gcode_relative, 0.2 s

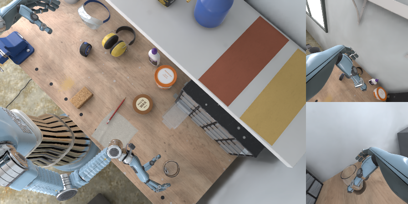R 379 -609 116, 79 -44 -42, -48 -88 0, 108, tips 16 23 126, 25 155 128, 6 155 127, -11 156 122, -27 153 105. L 498 48 518, 43 -71 -56, -65 -67 35, 108, tips 16 -23 126, 25 -155 127, 7 -155 127, -11 -156 122, -28 -156 103. Camera 424 -491 1244, 14 12 -98, 70 -72 1

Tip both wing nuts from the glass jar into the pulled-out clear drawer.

T1 G91 G1 X10.0 Y-5.3 Z-25.0 A0.0 B0.0 C-0.5 S108.0
